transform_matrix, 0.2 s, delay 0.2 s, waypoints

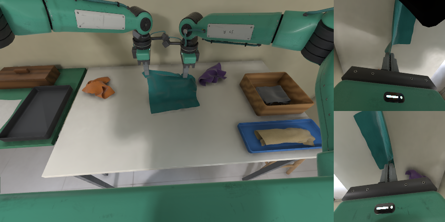R 657 -116 151, -1 1 -100, 100 1 -1, 3. L 661 61 170, -1 -1 -100, -100 -1 1, 2. Head -3 53. Camera 130 -4 572, 60 -3 -80, -5 -100 0
right matrix: -0.007 1.000 -0.008 0.657 1.000 0.007 0.011 -0.116 0.011 -0.008 -1.000 0.151; gripper: 0.003
left matrix: 0.006 -1.000 -0.008 0.661 -1.000 -0.006 -0.009 0.061 0.009 0.008 -1.000 0.170; gripper: 0.002
head: -0.050 0.923

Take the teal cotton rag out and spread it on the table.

right matrix: -0.013 1.000 -0.005 0.708 1.000 0.013 0.001 -0.115 0.001 -0.005 -1.000 0.103; gripper: 0.000
left matrix: 0.011 -1.000 0.003 0.713 -1.000 -0.011 -0.016 0.064 0.016 -0.003 -1.000 0.121; gripper: 0.000
